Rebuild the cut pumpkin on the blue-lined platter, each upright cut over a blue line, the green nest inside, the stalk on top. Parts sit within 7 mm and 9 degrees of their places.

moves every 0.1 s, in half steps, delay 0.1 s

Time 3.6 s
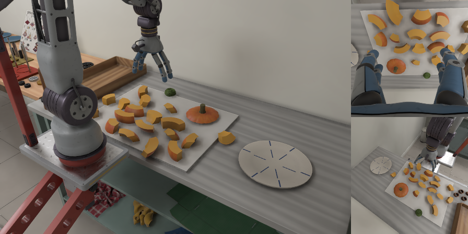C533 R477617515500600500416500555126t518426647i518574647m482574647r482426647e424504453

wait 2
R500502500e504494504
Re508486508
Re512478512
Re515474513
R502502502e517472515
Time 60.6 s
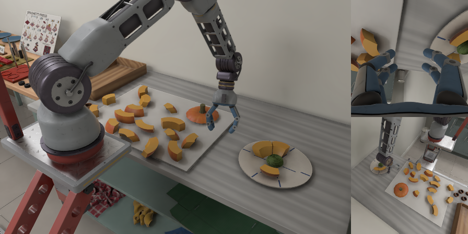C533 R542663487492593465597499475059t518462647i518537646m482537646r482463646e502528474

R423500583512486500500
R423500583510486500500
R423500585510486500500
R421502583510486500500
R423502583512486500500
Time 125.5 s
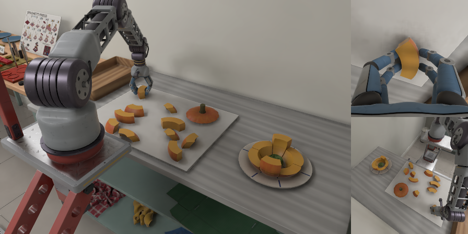C533 R453680597499600500401499511039t518472647i518527647m482527647r482473647e443561521

Rt500514496i500480494m500482494r500520493
Rt500514496i500479494m500480494r500520494
R500496500
R500482500m500481494
R502466500
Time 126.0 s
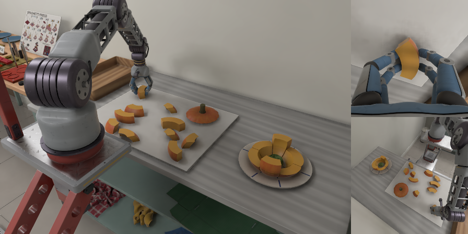C533 R453679597499600500401499511035t518474646i518525646m482526646r482475646e443561521

R506458496
R514460489
R531458471500506498500
R552456450500514500500
R570460433500518500500
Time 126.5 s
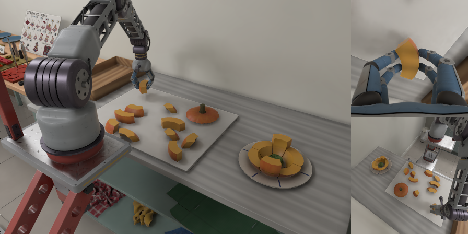C533 R457669593500600500401500514035t518474646i518525646m482526646r482475646e444551518

R581468425500520500500
R583474419498522500500
R585478419498522500500
R585484419498522500500
R587486419500522500500
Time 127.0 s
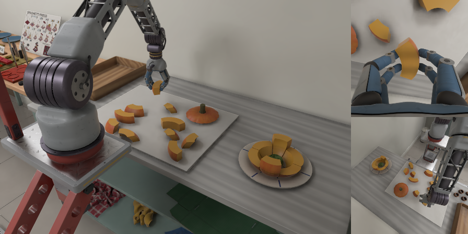C533 R478662573500600500405500532035t518474646i518525646m482526646r482475646e456534509

R587488419500522500500
R585490419500522500500
R585492419498522500500
R587494419498522500500
R587494419498520500500
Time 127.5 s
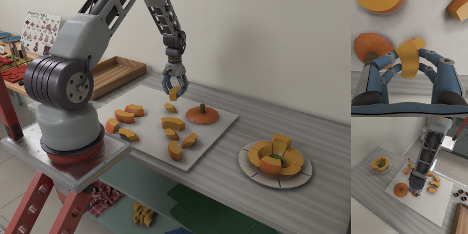C533 R498659554499600500412499548035t518474646i518525646m482526646r482475646e470525498

R587496417500520500500
R587496419500522498500
R587496419500522498500
R585498419498522500500
R585500417498522500500
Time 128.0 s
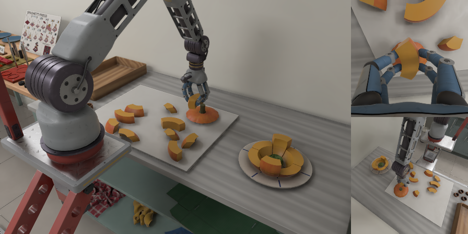C533 R523658532500600501424499565035t518474646i518525646m482526646r482475646e484522487

R587500419500522500500
R587500419500522500500
R587500419500522500500
R585502419498522500500
R585502417500522498500
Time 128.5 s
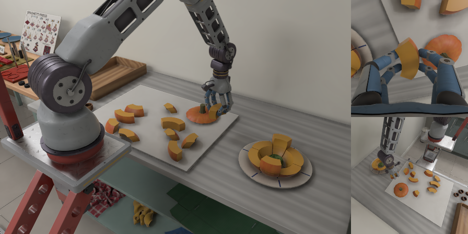C533 R545658511499600501439499579035t518474646i518525646m482526646r482475646e497522474

R587504419500520498500
R587502419500520500500
R587506421498522500500
R583506421500522500500
R577506427500520498500
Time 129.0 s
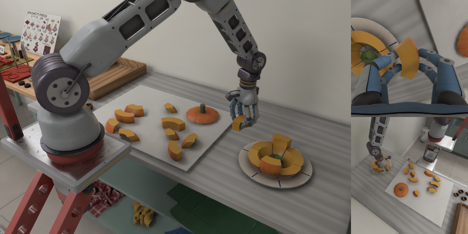C533 R568660490499600500455499589035t518474646i518525646m482526646r482475646e509527461

R560506442500514498500
R539504463500508500500
R519502481500504500500
hold
hold
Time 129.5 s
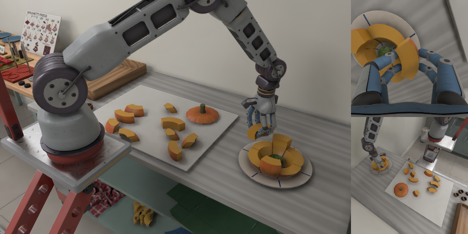C533 R579661479499600501463499593035t518474646i518525646m482526646r482475646e516532453

hold
hold
R506510502
R512522502500500502500
R514534501
R514536499
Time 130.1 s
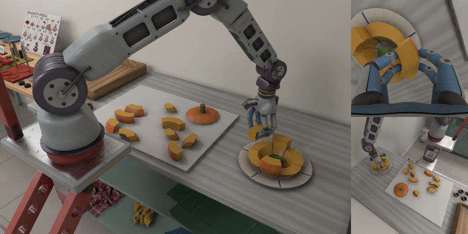C533 R580663479499600501463499593035t518474646i518525646m482526646r482475646e517534453

R516534499
R516532497
R512526498
R508518500
R504508500
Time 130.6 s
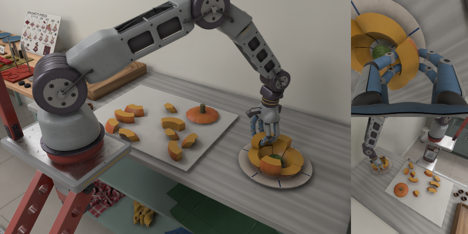C533 R584671479498600501463499593035t518474646i518525646m482526646r482475646e521543453

R502502500t500510497i500485496m500486496r500514496
Rt500504499i500495499m500495499r500505499
Rt500499500i500501500m500501500r500499500
hold
R500500500t500499500
Rt500499500i500501500m500501500r500499500
Rt500497500i500503500m500503500r500497500
Rt500493500i500508500m500507500r500492500
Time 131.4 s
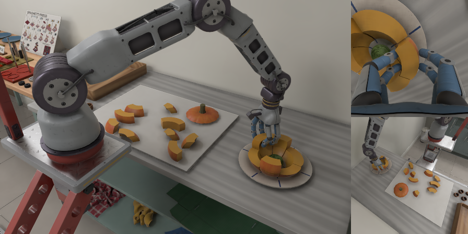C533 R584673479498600501463499593040t518472646i518527647m482528646r482473646e522544453

Rt500494500i500506500m500506500r500493500
Rt500497500
hold
hold
R500482500
R500466500
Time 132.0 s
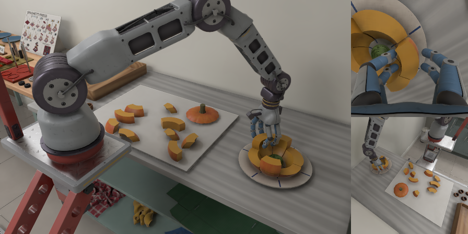C533 R584672479498600501463499593052t518466646i518534647m482534646r482466646e522544453

R498454500
R490458498500502502500t500499500i500501500m500501500r500499500
R470460497500510500500
R450468498500520500500i500502500
R434476496500530500500
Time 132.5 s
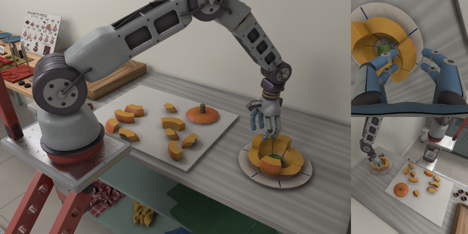C533 R582663479498600501466499594053t518465646i518534647m482535646r482465646e518535452

R428484497500538500500i500501500
R424490495500542500500
R424494495500542500500
R426498495500540502500
R426498497498540502500
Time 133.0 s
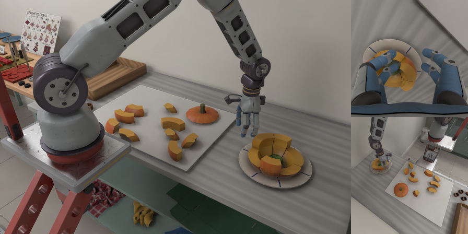C533 R564659477500600502498498600055t518465646i518535647m482535646r482465646e510521453

R426500497498540500500
R426502495500540500500
R426504495500540500500
R426504497500542500500
R426506497498542500500
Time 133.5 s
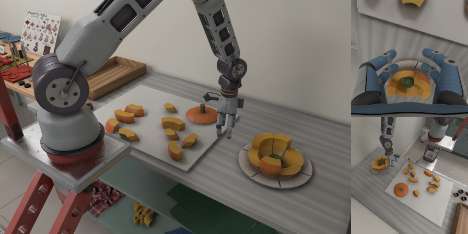C533 R545659476500600501533499594055t518465646i518535647m482535646r482465646e503513454

R426508497500540502500
R426510495500540502500
R426510495500540500500
R428512497498540500500
R428514497498540500500
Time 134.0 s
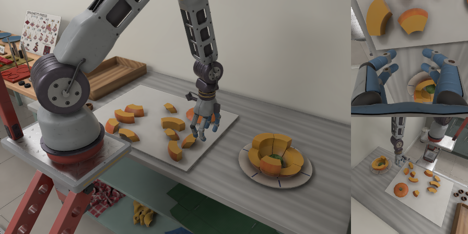C533 R525661475500600501564499576055t518465646i518535647m482535646r482465646e497509457

R428518497500542502500
R428520495500542500500
R430524495500542500500
R430526497500538500500
R444526496500532502500
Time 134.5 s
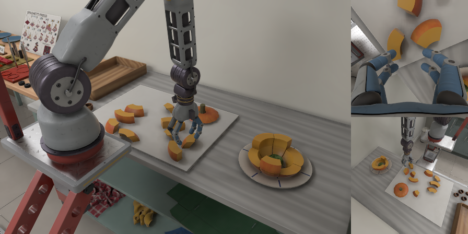C533 R507665474501600500588499548055t518465646i518535647m482535646r482465646e493509463

R460522497498522502500
R478512499
R492504500500504500500
hold
hold
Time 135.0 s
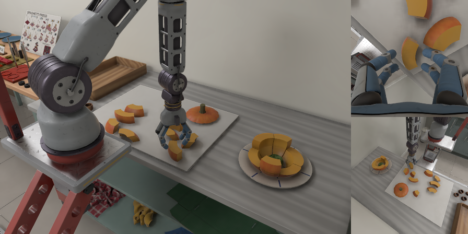C533 R498670473500600500595500533055t518465646i518535647m482535646r482465646e492512469

R498510498
R496520494
R496532494
R498536496t500502500i500498500m500499500r500501500
R500536500t500505500i500495500m500495500r500505500
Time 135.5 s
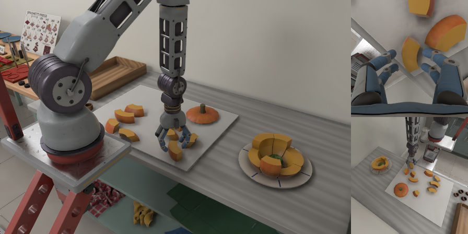C533 R497673472500600500595500532055t518465646i518535647m482535646r482465646e494516470

R500528500
R500516500t500505500i500495500m500495500r500505500
Rt500505500i500495500m500495500r500505500
Rt500505500i500495500m500496500r500505500
Rt500505500i500495500m500496500r500505500
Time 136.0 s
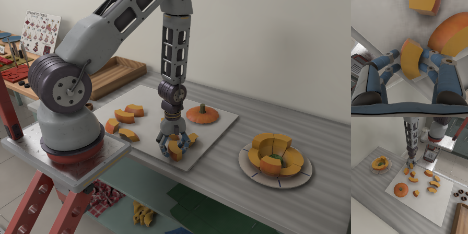C533 R497679472500600500595500532042t518472647i518529647m482529646r482471646e498521473

Rt501500500i500499500m500495500r500505500
Rt500503499i500495499m500496499r500504499
Rt500508498i500487497m500488497r500511497
Rt500514496i500480494m500482494r500518494
Rt500514495i500479493m500480493r500520493
Rm500481494
R500498500r500519494
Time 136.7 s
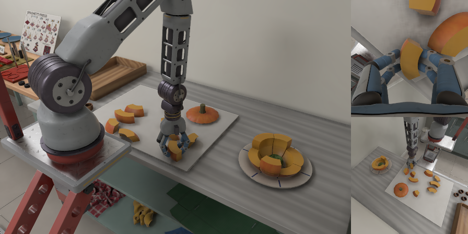C533 R497679472500600500595500532035t518475646i518526646m482526646r482475646e498521473

R500484500
R500468500
R504456498500498500500
R512452498500496500500
R532446491500486500500
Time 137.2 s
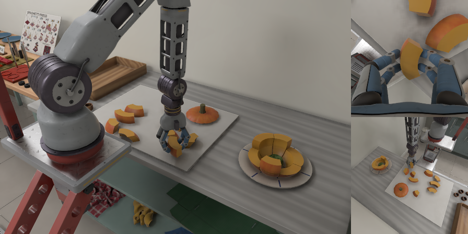C533 R498673472500600500594500533035t518475646i518526646m482526646r482475646e495516470

R552442486500474500500
R569448479500466500500
R577456479500462500500
R583466477500462500500
R585472475500462500500
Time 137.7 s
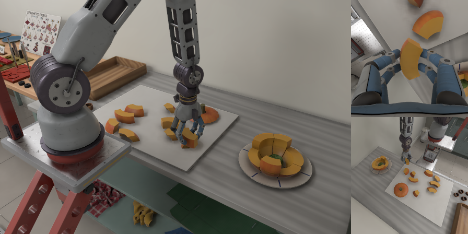C533 R513660468500600500583500556035t518475646i518526646m482526646r482475646e493505457

R587478475500462500500
R587480475500462500500
R587484475500460500500
R589486475500460500500
R589490475500462498500
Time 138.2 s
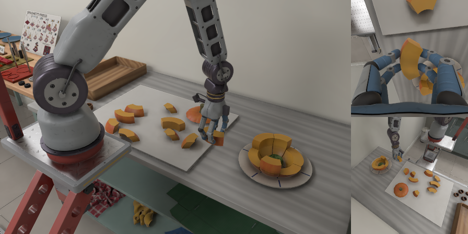C533 R535655461499600500559500581035t518475646i518526646m482526646r482475646e498505447

R589492475500462498500
R587494475500462500500
R589496475500462500500
R589498475500462498500
R589498475500462498500
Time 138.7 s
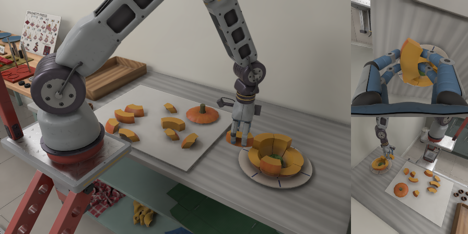C533 R556653456499600500532500595035t518475646i518526646m482526646r482475646e506511440

R589500477500462500500
R589502475500462500500
R589506475500462498500
R587506475500462498500
R587510475500462498500
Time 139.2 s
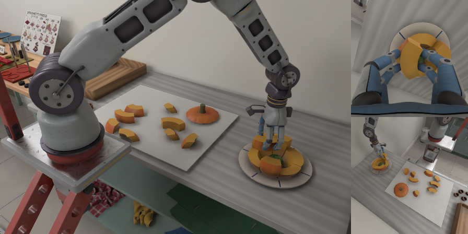C533 R579654449500600500498500600035t518475646i518526646m482525646r482475646e516522436

R587512475500462500500
R587518477500462500500
R581520477500464498500
R559524482500474498500
R536524489500484498500
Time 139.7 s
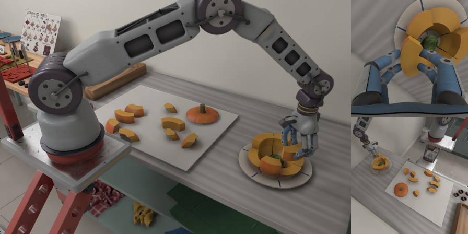C533 R603658443500600500463500593034t518475646i518526646m482525646r482476646e526539432

R516516495
hold
hold
R500498502500500500500
hold
R500500500
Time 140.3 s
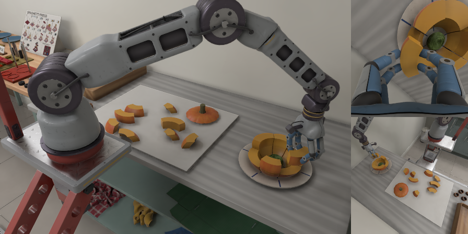C533 R606661442500600500459500591034t518475646i518526646m482525646r482476646e528545431

hold
hold
R496506502496496498500
R494514504492492496500
R488526504494492498500
R486532501496496500500
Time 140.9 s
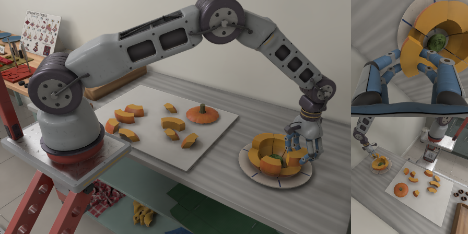C533 R605663442502600497455504589034t518475646i518526646m482525646r482476646e528545432

R484536501
R484532503
R486526503
R492516502
R496510502
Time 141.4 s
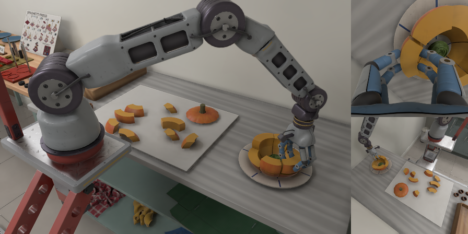C533 R601671443501600496454504589034t518475646i518526646m482525646r482476646e528547433

R498504500t500510498i501485496m501486496r501514496
Rt500503499i500495499m500495499r500505499
Rt500499500i500501500m500501500r500499500
hold
Ri500501500m500501500
Rt500499500r500499500
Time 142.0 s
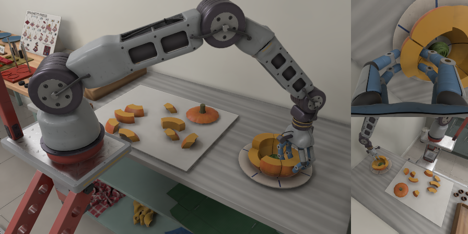C533 R601672443501600496455504589038t519474646i518528646m482527646r482474646e529548433

Rt500497500i500503500m500503500r500497500
Rt500492500i500507500m500507500r500492500
hold
Rt500496500i500504500
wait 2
R500484500
